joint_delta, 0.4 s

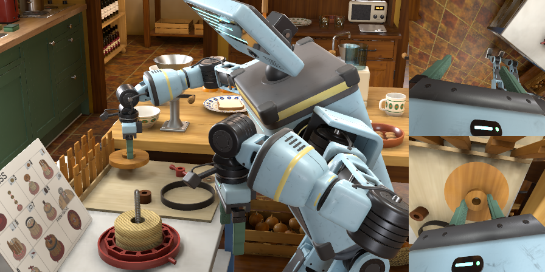R joints 93 77 -82 85 -93 78 9, 455 -559 91, 1 1 -100, -3 -100 -1, 44. L joints 134 90 -85 130 -72 110 -137, 306 411 311, 0 0 -100, 0 -100 0, 110. Torso joints 438. Base. Camera 546 1473 944, -16 -92 -37, -98 17 0

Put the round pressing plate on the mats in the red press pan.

R548480521646489578587490 B500500500
